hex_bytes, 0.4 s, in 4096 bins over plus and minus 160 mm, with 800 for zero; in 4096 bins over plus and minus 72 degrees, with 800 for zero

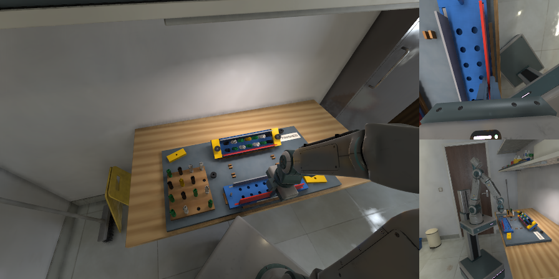R 244 600 230, 1 100 0, 23 0 -97, 4. Base. Head 40 50. Camera 672, 0 77 64, 100 0 0

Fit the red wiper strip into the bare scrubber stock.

7FA7FF7FD800800800DAC800800800800800
